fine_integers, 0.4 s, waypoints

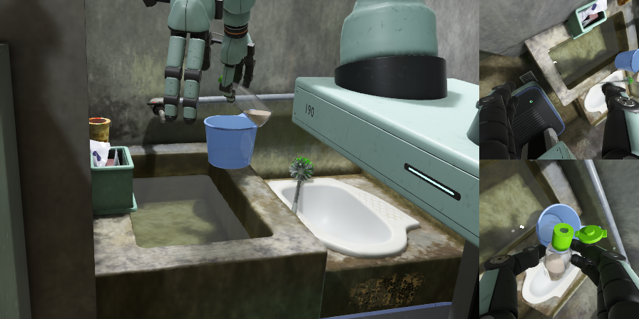R 107 -816 241, -17 -42 -89, -60 -68 43, 41, tips 0 -34 176, 15 26 178, -15 32 177. L 338 -313 353, -8 -30 -95, -40 -86 30, 152, tips 0 92 177, 15 -91 178, -15 -91 178. Camera 532 574 526, -29 -90 -32, -96 29 5
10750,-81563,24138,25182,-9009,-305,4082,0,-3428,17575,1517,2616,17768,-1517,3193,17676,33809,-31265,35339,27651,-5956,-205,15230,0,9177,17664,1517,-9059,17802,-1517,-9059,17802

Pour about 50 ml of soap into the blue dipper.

7601,-83462,21471,22180,-9201,-5324,2606,0,-1669,17037,1517,829,17173,-1517,2110,17382,34950,-24447,37000,28015,-6122,-242,15230,0,9153,17666,1517,-9063,17800,-1517,-9063,17800
